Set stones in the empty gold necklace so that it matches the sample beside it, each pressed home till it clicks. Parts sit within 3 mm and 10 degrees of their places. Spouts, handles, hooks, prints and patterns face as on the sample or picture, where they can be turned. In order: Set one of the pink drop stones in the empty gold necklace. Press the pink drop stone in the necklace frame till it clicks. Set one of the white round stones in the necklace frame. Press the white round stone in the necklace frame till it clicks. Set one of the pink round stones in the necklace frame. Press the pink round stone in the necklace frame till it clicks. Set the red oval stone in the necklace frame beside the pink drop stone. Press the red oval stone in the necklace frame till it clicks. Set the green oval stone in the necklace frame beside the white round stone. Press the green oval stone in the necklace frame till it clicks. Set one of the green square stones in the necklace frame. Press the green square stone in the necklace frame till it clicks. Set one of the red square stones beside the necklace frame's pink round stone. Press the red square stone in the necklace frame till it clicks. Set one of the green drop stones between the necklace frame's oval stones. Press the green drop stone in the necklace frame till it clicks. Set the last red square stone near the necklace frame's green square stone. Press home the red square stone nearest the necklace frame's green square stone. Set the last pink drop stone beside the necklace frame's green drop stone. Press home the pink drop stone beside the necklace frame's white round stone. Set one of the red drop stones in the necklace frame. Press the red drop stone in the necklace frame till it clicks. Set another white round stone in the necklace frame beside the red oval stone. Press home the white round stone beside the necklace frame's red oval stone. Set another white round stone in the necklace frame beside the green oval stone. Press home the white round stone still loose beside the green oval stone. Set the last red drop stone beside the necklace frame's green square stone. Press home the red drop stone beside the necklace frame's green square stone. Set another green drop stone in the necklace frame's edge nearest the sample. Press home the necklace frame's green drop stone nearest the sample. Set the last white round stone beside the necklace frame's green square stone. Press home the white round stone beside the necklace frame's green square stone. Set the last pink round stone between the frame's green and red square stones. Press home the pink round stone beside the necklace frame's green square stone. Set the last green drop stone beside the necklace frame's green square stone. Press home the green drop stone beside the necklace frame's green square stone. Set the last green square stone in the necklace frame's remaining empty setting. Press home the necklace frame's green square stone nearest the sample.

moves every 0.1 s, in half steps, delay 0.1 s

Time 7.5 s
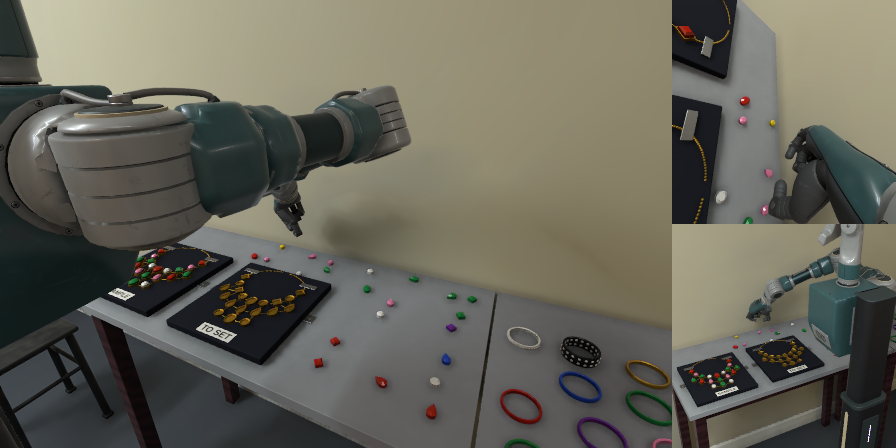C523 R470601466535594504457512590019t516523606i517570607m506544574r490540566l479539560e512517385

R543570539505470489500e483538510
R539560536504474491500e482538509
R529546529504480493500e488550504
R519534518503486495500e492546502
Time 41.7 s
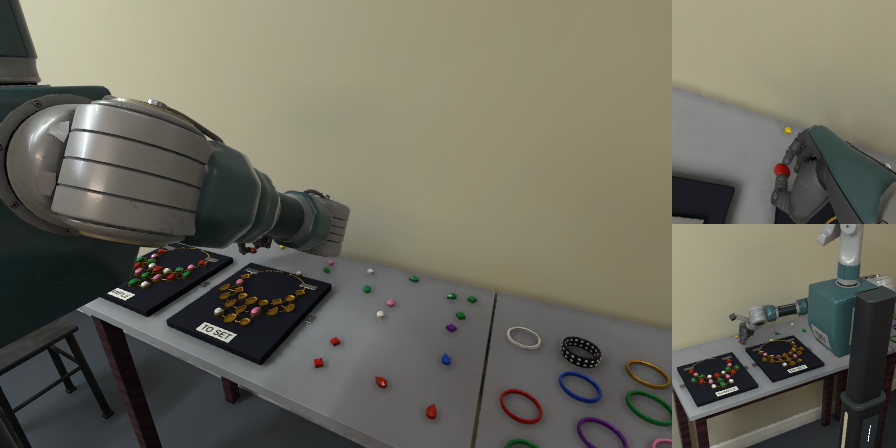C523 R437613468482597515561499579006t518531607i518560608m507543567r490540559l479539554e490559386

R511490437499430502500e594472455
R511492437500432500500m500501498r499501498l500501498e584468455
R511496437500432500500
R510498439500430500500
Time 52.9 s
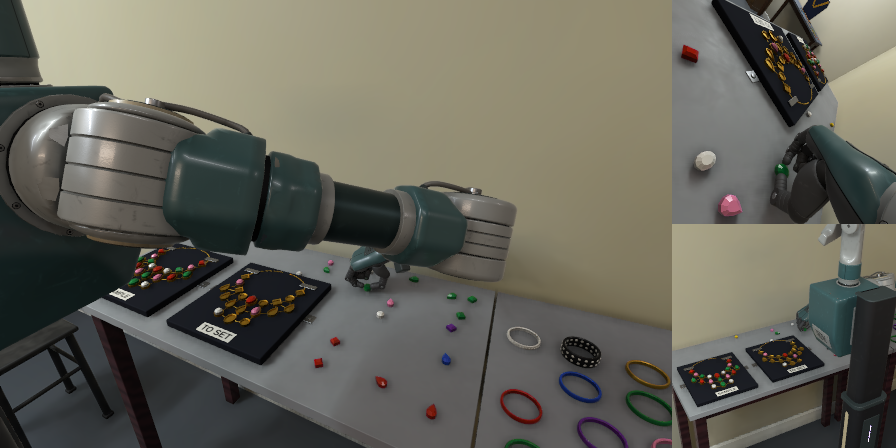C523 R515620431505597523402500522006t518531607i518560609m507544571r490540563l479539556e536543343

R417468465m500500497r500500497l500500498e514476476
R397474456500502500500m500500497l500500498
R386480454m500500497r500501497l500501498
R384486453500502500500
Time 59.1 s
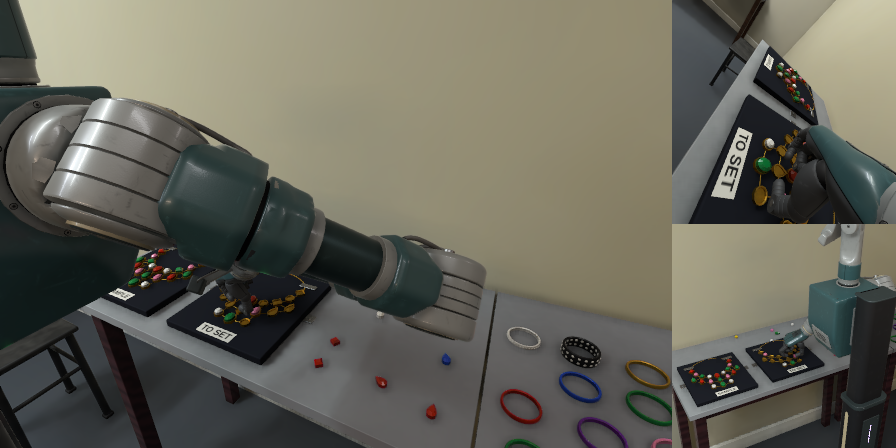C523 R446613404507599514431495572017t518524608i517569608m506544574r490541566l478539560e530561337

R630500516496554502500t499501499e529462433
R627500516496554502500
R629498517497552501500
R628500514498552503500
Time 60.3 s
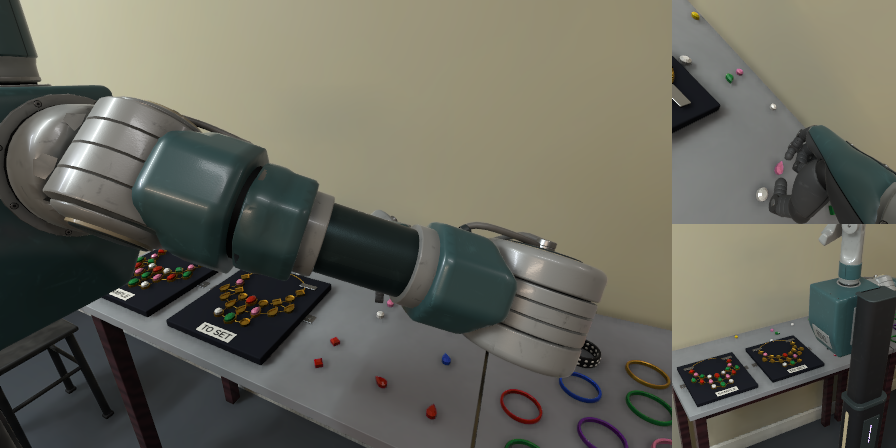C523 R526613413506600499534499594016t517525606i517569608m506544574r490541566l478539560e539545313

R628502514502552504500
R626512513502552504500
R625522512501552503500
R612526513501548503500
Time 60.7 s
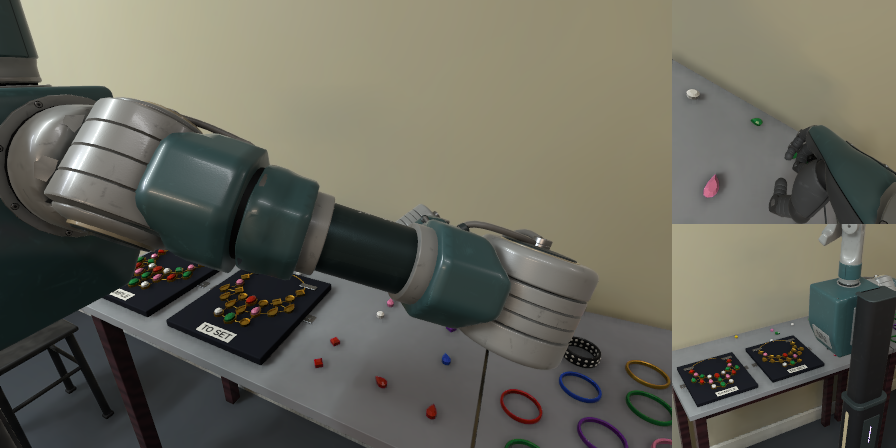C523 R552614416502600498567500575016t517525606i517569608m506544574r490541566l478539560e539547317

R597526510502542501500e492514548
R570520507503530499500
R545514504503520499500
R521508502501510498500
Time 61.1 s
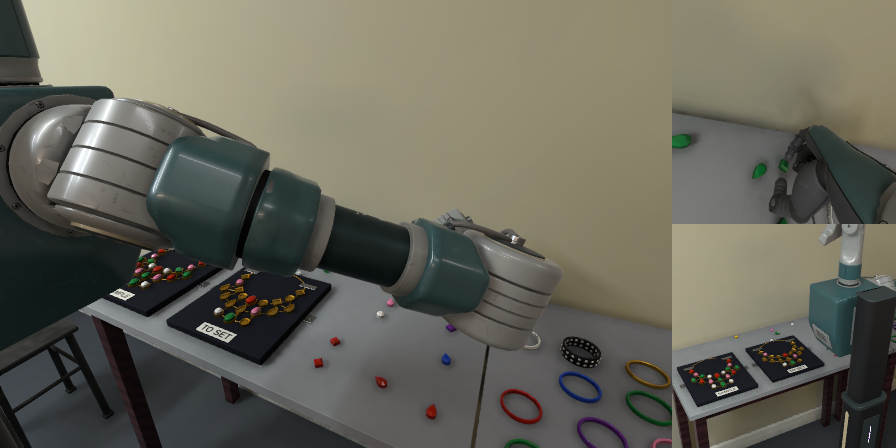C523 R573619418499600498585501552016t517525606i517569608m506544574r490541566l478539560e537550326

hold
hold
R497498498500500500500
hold
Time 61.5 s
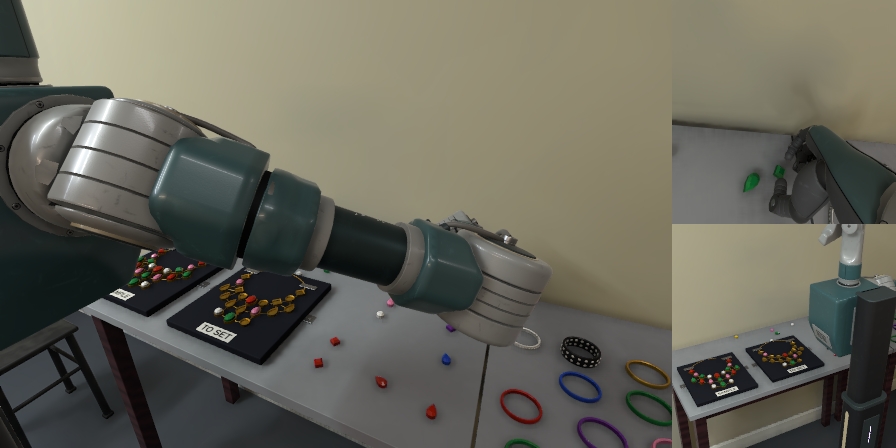C523 R576621418500600499588501548016t517525606i517569608m506544574r490541566l478539560e537551328

R498498499
R497500501t500502500i500497500
R497506501t501505500i501495500
R498512499501498498500i501495500
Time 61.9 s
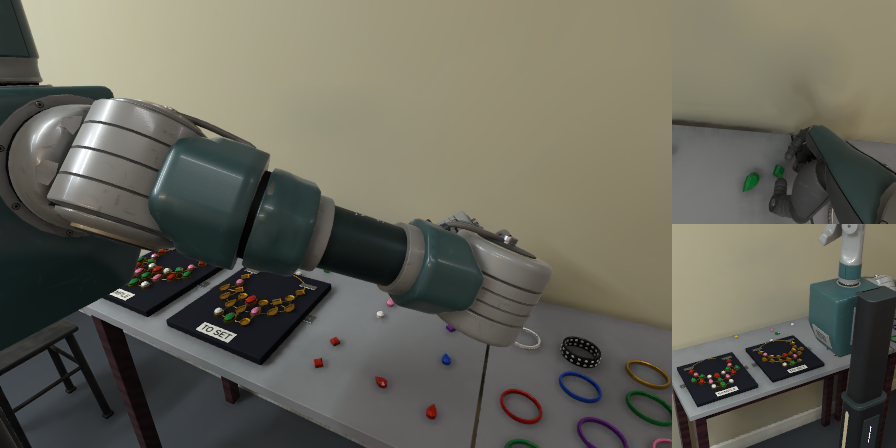C523 R576621418499600499588501548015t517526606i517568608m506544574r490541566l478539560e537551328

R499512497i501494500
R498506499i500495500
Rt500501500i500494500
Rt500502500i501494500
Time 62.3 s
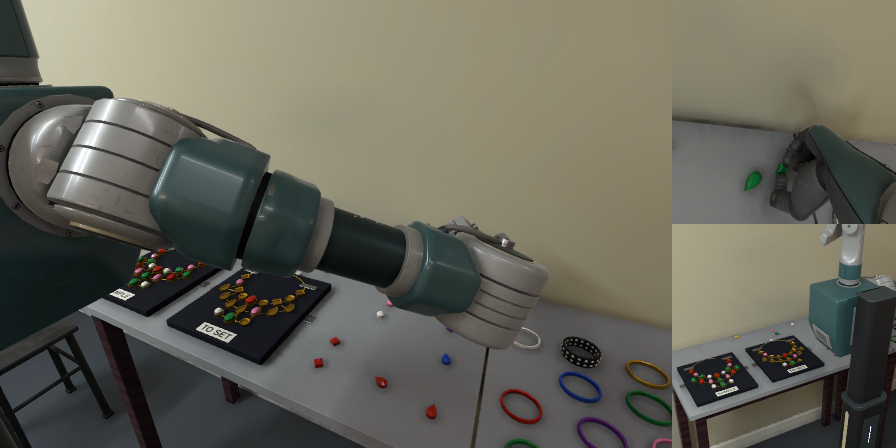C523 R576623418500600499587500549007t518530606i518561608m506544574r490541566l478539560e536552328

Rt500504500i501494500
Rt500503500i501497499
Rt500502499i500497498r500500499l501500499
Rt500503497i500496496m500500497r500500497l501501498
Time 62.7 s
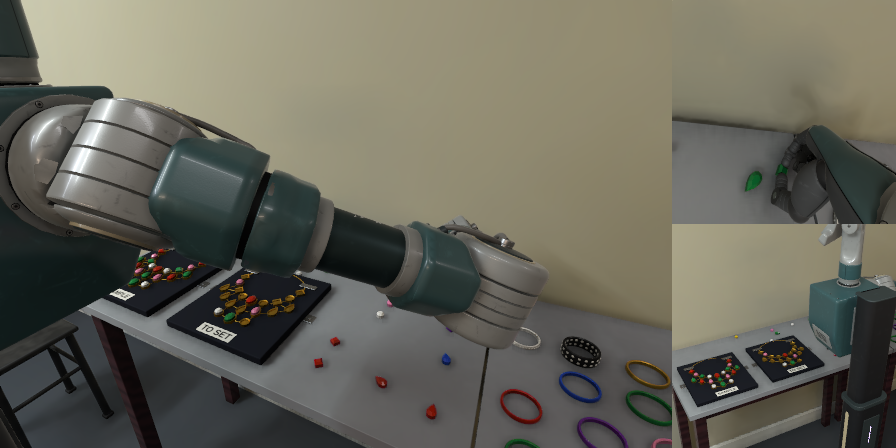C523 R576623418500600499587500549004t518532607i519557609m506544574r490541566l478539560e536552328

R498496499l501500497
R497484498t500503498i501495497m500500497r500500497l501500497
R493470500500498500500t500504498i501494497m500500497r500500497
R470460499500490500500i501493496m500500497r500500497l500500498
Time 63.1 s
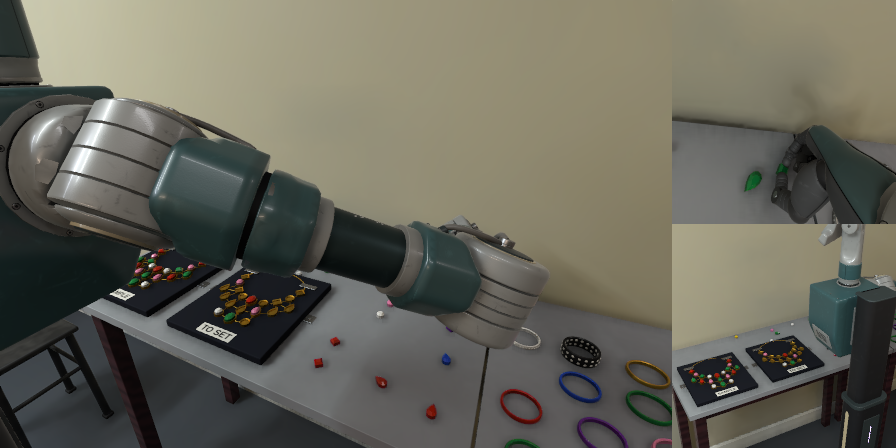C523 R576622418500600499587500549003t518532607i518558608m506544571r490541563l479539557e536551328

R439460497500480500500t500505497m500500497r500500497l500500498
R404466495500468500500
R381474494500460500500m500500497r500501497l501501498
R369482493500456500500
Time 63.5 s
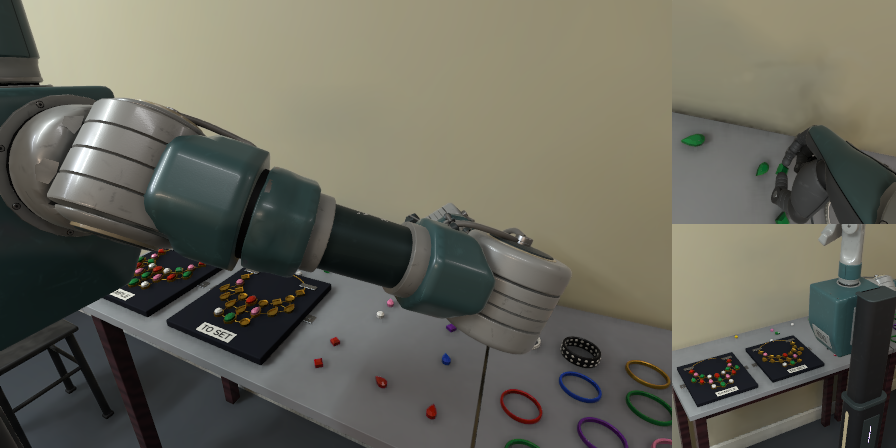C523 R566615418500600499580500560003t518532607i518558608m506544568r490540560l479539554e538548322

R366488494500454500500m500500497r500501497l500501498e504488476
R368490495499454502500
R368494495499454502500
R366498494499454502500m500501498r500501499l500501499
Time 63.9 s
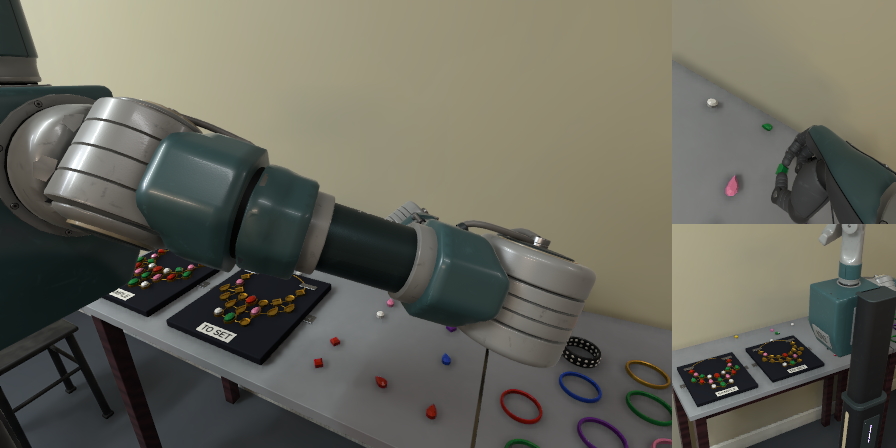C523 R540612417501600499558500581003t518532607i518558608m506544564r490541557l479540552e539546316

R366500494500454500500
R366498494500454500500
R368500495499454502500e495512521
R368500495499456502500e494516527
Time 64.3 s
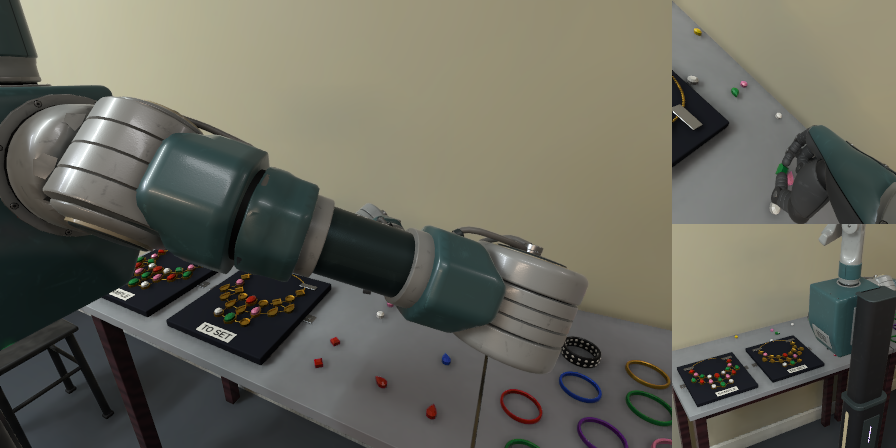C523 R513612416501600499529501596004t518532607i518558608m506545562r490542556l478541551e538549317

R368500495500456500500e491520535
R366500494500454500500
R369500493500454500500
R379504493499460502500
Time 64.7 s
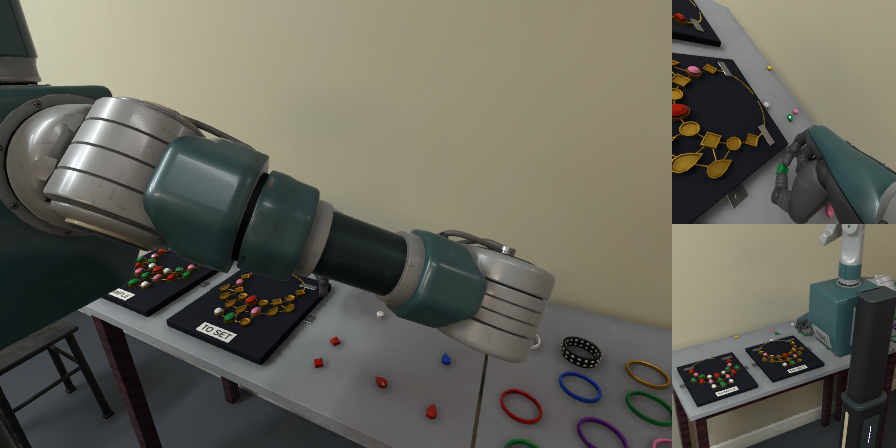C523 R487612415501600499497501600004t518532607i518558608m506545562r490542556l478541551e536553325

R397508495499466502500
R423512496499474502500
R449514497500482500500
R473510496
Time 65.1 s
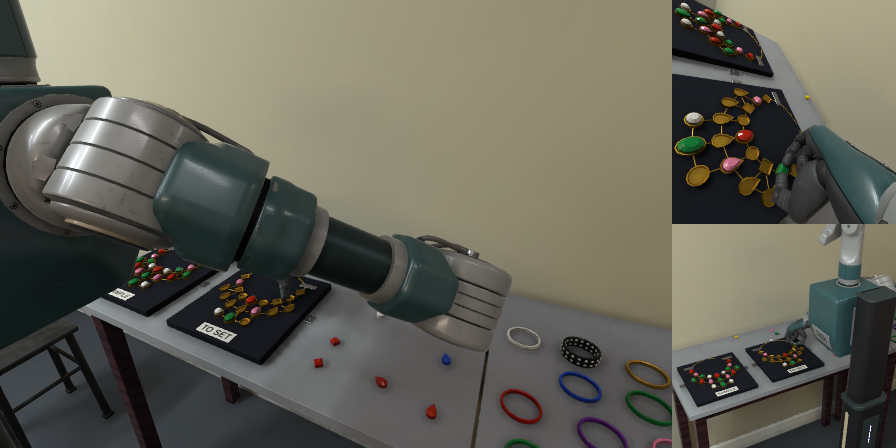C523 R466613414501600499473502596004t518532607i518558608m506545562r490542556l478541551e532559334

hold
hold
hold
R497500501502484501500
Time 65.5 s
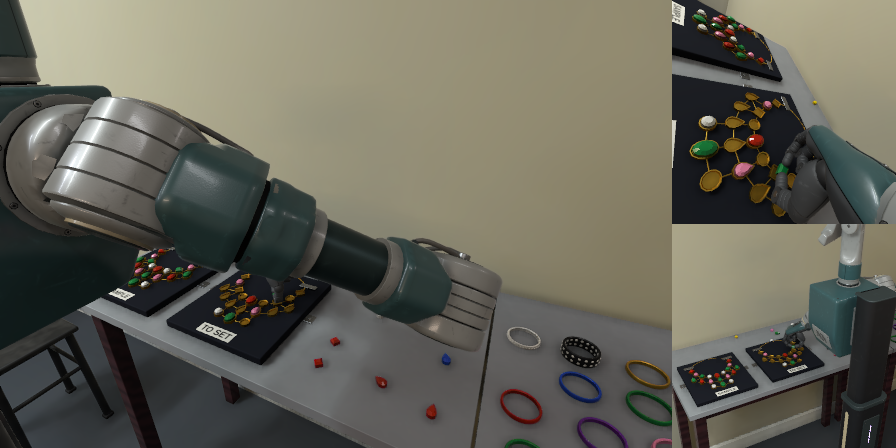C523 R463614413501600499469501595004t518532607i518558608m506545562r490542556l478541551e530560335

R497502501502472501500
R500506500502474501500e513476502
R500510500500484500500
R498512499
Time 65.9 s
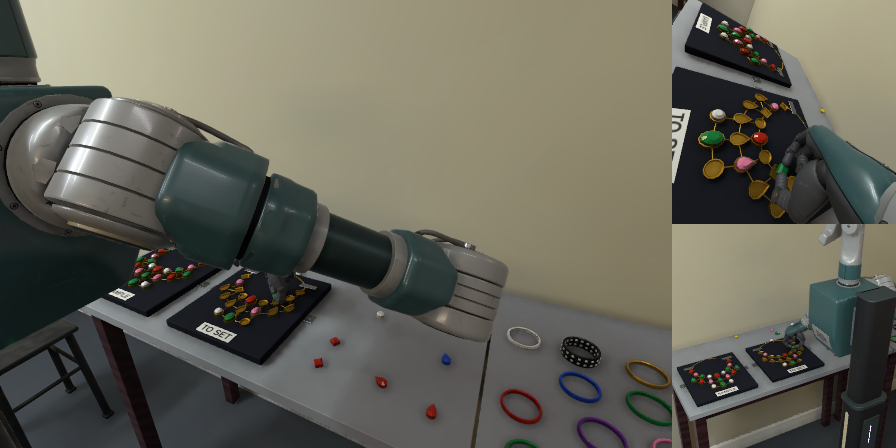C523 R463615414500600500456500590004t518532607i518558608m506545562r490542556l478541551e532557335

R496510499
hold
R498502499
R498500499
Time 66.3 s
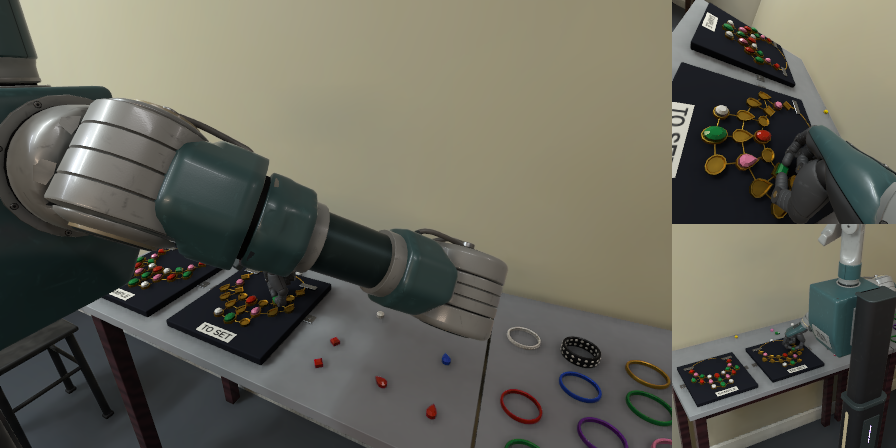C523 R462617414500600499454501589004t518532607i518558608m506545562r490542556l478541551e532557335

hold
Rt500504497i501495498r500501499
Rt500501499i500498499r500501500
R497502501t500499500i500501500r500499500
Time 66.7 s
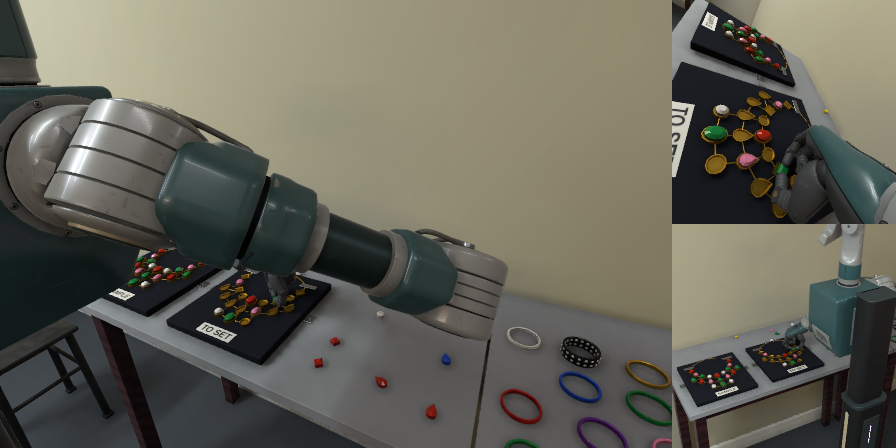C523 R463617413500600499454501589004t518533607i518558608m506545562r490543556l478541551e532557335

Rt500498500r500499500
Rt500497500i500502500
Rt500497500i500503500
R497498498t499493501i499509500m500499505r500498502l501498502
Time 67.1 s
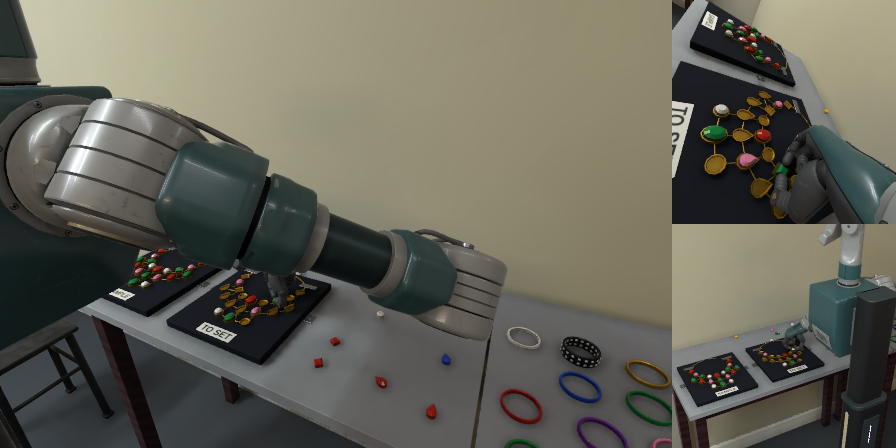C523 R462618414500600499454501589007t518530607i518559608m506545562r490542556l478541551e532557335

R497492498502500501500t499495500m500498507r500499506l500498505
R498486499503500502500t499498499m500498508r500499506l500499504
R497484505505500503500m500500506l500500503
R491484513506500502500i500501499m500501504r500500502
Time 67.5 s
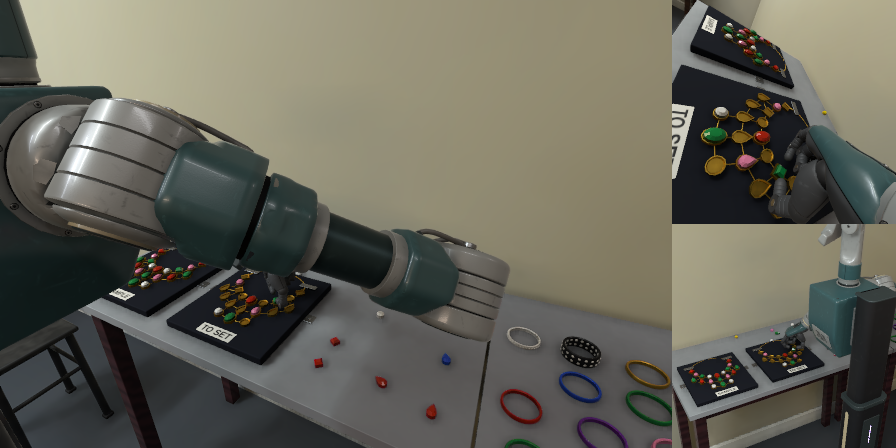C523 R462616414499600501454499589015t517525607i517568608m506542570r490540562l478539555e532557335

R484492520508500503500m500501503r500500502l500500502
R483500522508500503500r500500502
R488506514r500500502l500500502
R497508505502500501500r500500502
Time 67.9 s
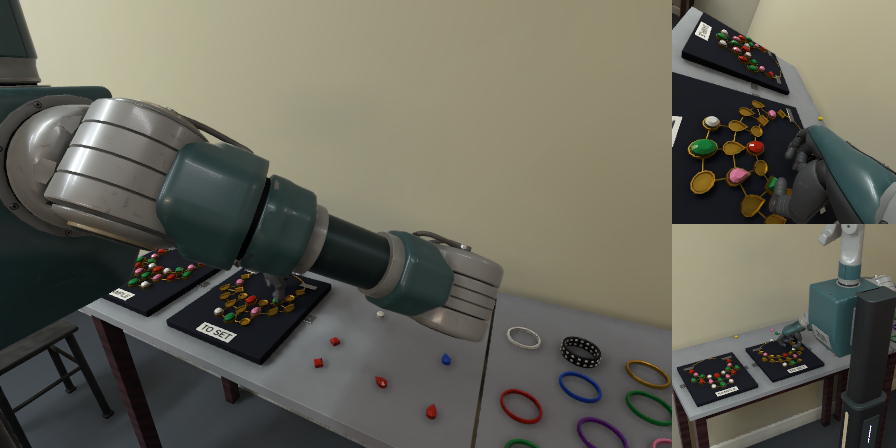C523 R460615418497600505454494589015t517526606i517568607m506544574r490540564l478539557e531558336

R498514499l501500502
R497518498
R497518498
R497520498
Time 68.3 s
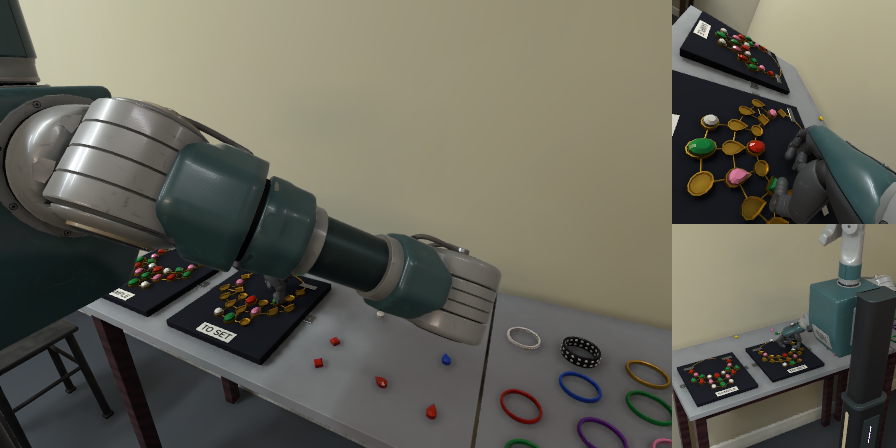C523 R460617418496600506454493589015t516526605i517568607m506544574r490540566l479539559e531559336

R497520501t501499502
R497518501
hold
Rt502498504
R497514501t502497505
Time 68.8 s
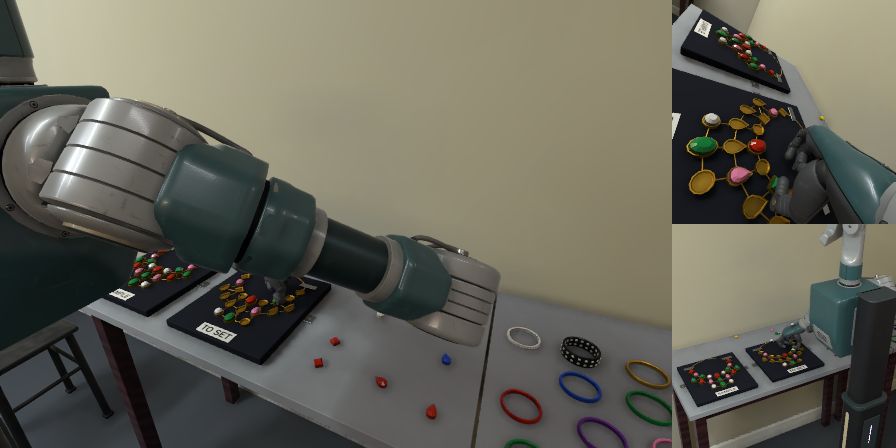C523 R460617418497600506454494589014t516527603i517568607m506544574r490540566l479539560e531560336

R497494501
R499476497t502496505
R518474481500500500500
R543480459498498499500t500500499
